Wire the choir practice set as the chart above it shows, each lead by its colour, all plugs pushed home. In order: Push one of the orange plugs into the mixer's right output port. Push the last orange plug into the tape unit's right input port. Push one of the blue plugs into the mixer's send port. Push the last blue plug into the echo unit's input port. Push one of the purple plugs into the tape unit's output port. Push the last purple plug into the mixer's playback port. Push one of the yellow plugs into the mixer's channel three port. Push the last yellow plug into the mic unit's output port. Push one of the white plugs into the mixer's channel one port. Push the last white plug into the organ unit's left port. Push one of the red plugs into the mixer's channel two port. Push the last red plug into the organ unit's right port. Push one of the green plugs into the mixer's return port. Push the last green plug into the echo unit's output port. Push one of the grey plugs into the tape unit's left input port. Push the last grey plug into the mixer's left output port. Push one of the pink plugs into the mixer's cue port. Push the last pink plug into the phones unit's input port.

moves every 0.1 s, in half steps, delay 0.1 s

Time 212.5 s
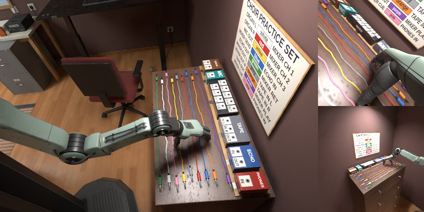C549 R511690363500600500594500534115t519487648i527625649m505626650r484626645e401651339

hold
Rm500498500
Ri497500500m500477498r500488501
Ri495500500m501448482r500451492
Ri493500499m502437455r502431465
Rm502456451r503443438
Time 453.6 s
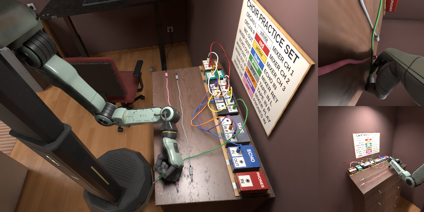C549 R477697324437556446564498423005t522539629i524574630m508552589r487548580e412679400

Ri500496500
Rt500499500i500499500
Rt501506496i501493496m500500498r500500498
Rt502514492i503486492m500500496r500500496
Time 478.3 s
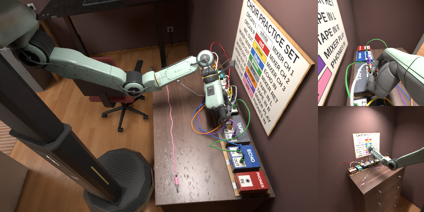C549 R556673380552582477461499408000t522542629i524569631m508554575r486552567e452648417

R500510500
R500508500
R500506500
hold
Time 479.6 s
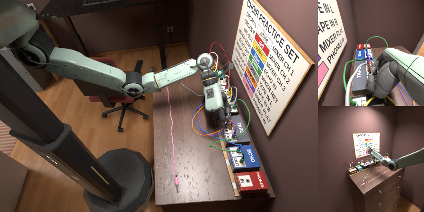C549 R556676380552582477461499408000t522542629i524569631m508554575r486552567e451649417

R502514501t502517491i503484490
R503514499t502519490i502482489
R503514499t503521488i503480487
R500514500t503522488i503479487
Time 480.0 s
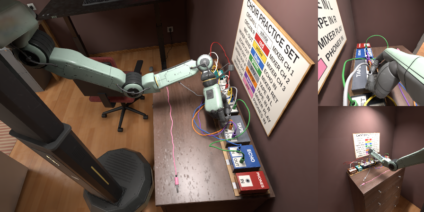C549 R556678380552582477461499408000t522543629i526569631m508554575r486552567e451650417

R500518500
R503522499
R503524499502500501500
R503526499
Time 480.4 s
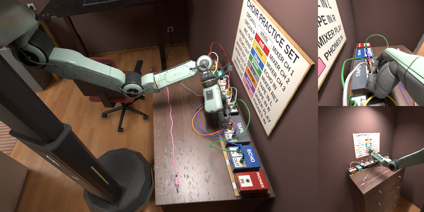C549 R556679380553582477461500408000t522543629i525569631m508554575r486552567e451650417

R504528500
R504526500
R504524500
R505522498
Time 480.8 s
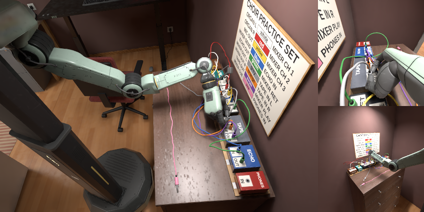C549 R556682380553582477460500408000t522543629i525569631m508554575r486552567e450651417

hold
hold
R505514498t503520489i504482489m500500501r500500501
R505508498t501510494i502492494m500499506r501498505
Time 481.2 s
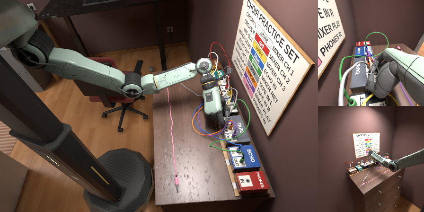C549 R556682380553582477461500408000t523543629i525569631m508554575r486552567e450651417

R504504500t500498499i500503498m500499507r501499506
R504500500t500493501i499508500m500498510r501497509
Rt500492502i499508501m500499509r500498508
R501494498t500494501i499507501m500500503
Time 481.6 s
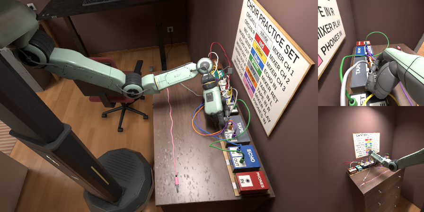C549 R556682380552582478461500408002t522541628i524572629m508552583r487549574e450650417

R497492501t500498500m500501502
R495490502t500500499i499502500m500501502
R487486504
R477480509m500500501
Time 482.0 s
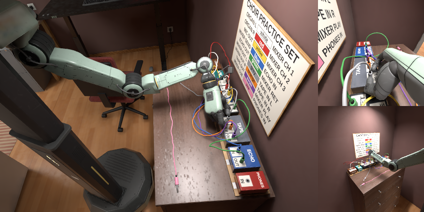C549 R556681380552582478461500408011t522536629i523579630m508552589r487548579e450650417

R470468514i500499500
R467456516i500498500
R472446515500498500500
R480442517499494502500i500498500
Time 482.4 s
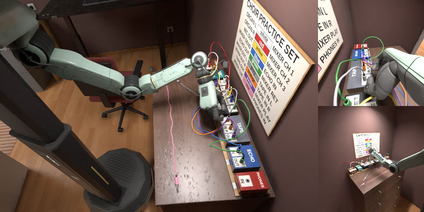C549 R550674383552582478461500408010t522536628i523578631m508552590r487548579e447654418

R488434523499484502500
R491430529499474502500
R494440533498468504500
R498454535496464503500
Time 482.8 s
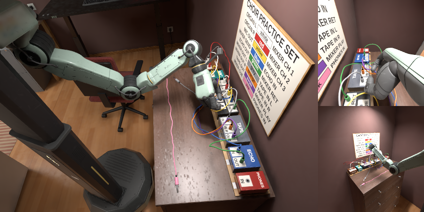C549 R547659388554583484472499404010t522536628i523577631m508552590r487548579e445656420

R500466534496464503500
R500474534498464504500
R499478536496464503500
R497482537497464501500
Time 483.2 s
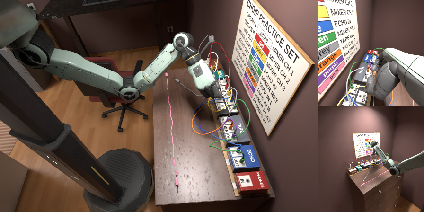C549 R546651396554584497500497400010t522536628i523577631m508552590r487548579e443658420

R491486538497464501500
R490488537496464503500
R486492540496464503500
R482496543496466503500
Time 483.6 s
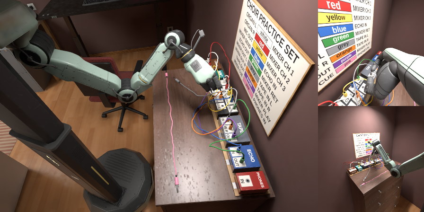C549 R545647405552585509528494404010t522536628i523577631m508552590r487548579e440661420

R480498543494466503500
R475500543494464503500
R472504544495464502500
R471506543495464502500
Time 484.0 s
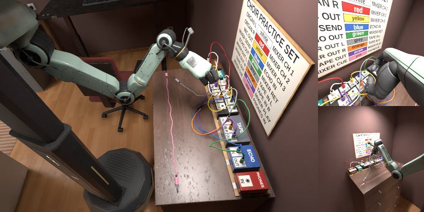C549 R540647416546587519552491415010t522536628i523577631m508552590r487548579e436665420

R470506545494464503500
R467508546494464503500
R465510545494466503500
R466510543494466503500
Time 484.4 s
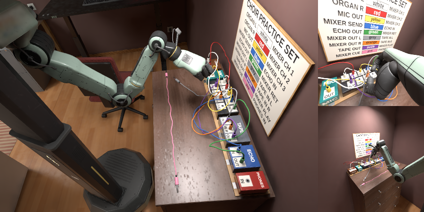C549 R532649426538589525574488434010t522536628i523577631m508552590r487548579e430669420

R466510543493464505500
R467512541493464505500
R468516540494464503500
R470518541494464503500
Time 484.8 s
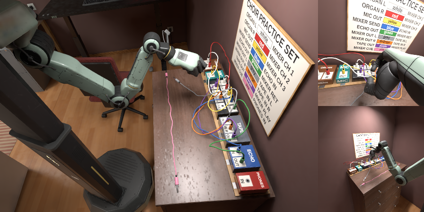C549 R524651436528592529589486457010t522536628i523577631m508552590r487548579e426672420

R472520537494466503500
R474524536495466504500
R478528534495464504500
R482530531495464506500
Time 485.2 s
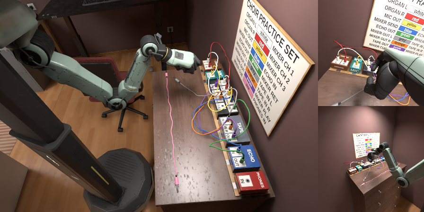C549 R517656445518594530598487483010t522536628i523577631m508552590r487548579e423674420

R484532530495464504500
R487536529495464504500
R490540528497464505500
R493542526497466505500
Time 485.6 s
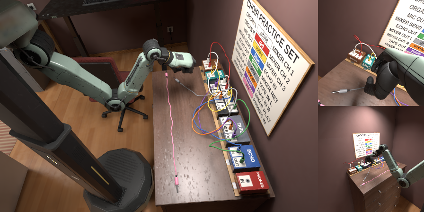C549 R513664451506596529599490511010t522536628i523577631m508552590r487548579e421675419

R494546524497466505500
R496550525497464505500
R499560524497464505500
R500568522497468505500
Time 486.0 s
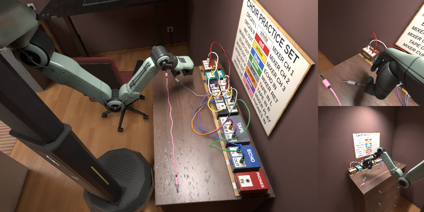C549 R511674457494596526592495538010t522536628i523577631m508552590r487548579e421675418

R498568517498476504500
R499560511499486502500
R498536504500494500500
hold
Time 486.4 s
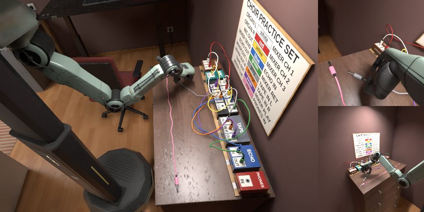C549 R511689461487597522583499555010t522536628i523577631m508552590r487548579e421675418

hold
hold
R492506511t500501500i500498500
R484514523t500499500i500499500
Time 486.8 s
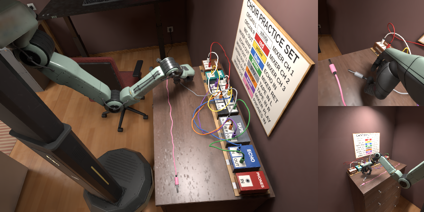C549 R511690461487597522583498556010t522536628i523577631m508552590r487548579e420676418

R481522524500502500500t500504499i501495498m500500499r500500499
R484524521t500501500i500499500m500501500r500500501
R492524511t500499500m500500501
R498522504t501504498i501495498m500500498r500501498
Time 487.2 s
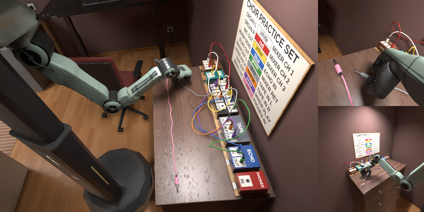C549 R507694466487597522583499555006t522538628i524573630m508553589r487548579e416678419

R500516500t500500501i500499500m500499500r500501500
R500512500t500500501
Rt500504499i500497499m500500499r500500499
Rt500501500i500501500m500501501r500499500
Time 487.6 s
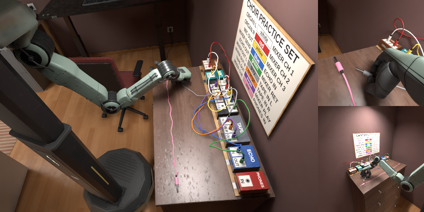C549 R507698466487597522584499555005t523538628i524572630m508552589r487549579e414679419

Ri500502501
hold
hold
hold
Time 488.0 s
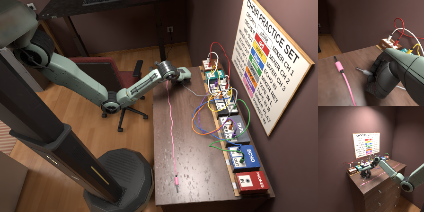C549 R507698466487597522584498555004t523540628i524574631m508553590r487548579e414679419

hold
Rt500501501i500498500
Rt499505500i500495500
Ri500495500
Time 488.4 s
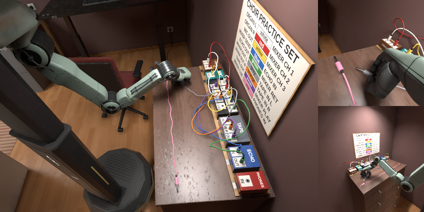C549 R507698466487597522584499555004t523540629i524573631m508553590r487548579e414679419

Rt500504500i501495500
Rt501502498i501496497m500500499
Rt502510494i502489493m500500496r500501497
Rt503518489i504483489r500500496
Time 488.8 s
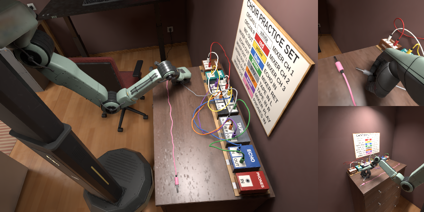C549 R507698466487597522584498555000t522542629i525570631m508553590r487548579e414679419

Rt503519489i504483489m500500496
Rt503520489i504482489m500500496r500500497
Rt502519490m500500496r500500497
Rm500500496r500500497
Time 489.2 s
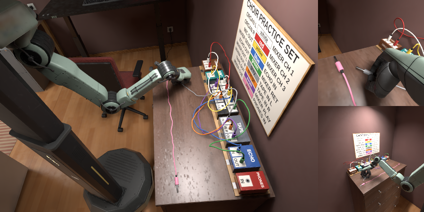C549 R507698466487597522584499555000t523544628i524569630m508553584r487548575e414679419

Ri504481489m500500496r500501497
Rm500500496r500501497
hold
R500490500m500501497r500501497
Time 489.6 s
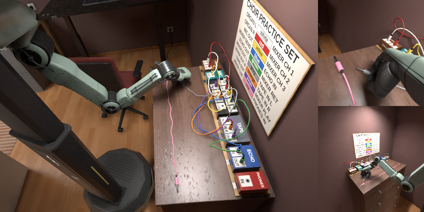C549 R507698466487597522584499555000t523544628i524569630m508553579r487549571e414679419

R500478500
R501458498498500499500
R504438497496500495500r500502499
R510422494486502488500
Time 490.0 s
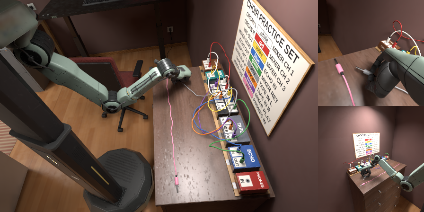C549 R507693466487597522584499555000t523544628i524569631m508554576r487550568e416678419

R514414487477502484500
R520422483473502479500
R524438481471504478500
R526448480469504477500
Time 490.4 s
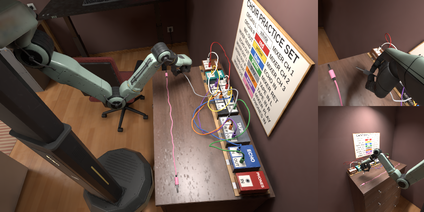C549 R511676463500600508584496554000t523544628i524569631m508554576r487552567e422674423

R531450475469504477500
R534452473469504477500
R539450468469504477500
R543448466469506477500
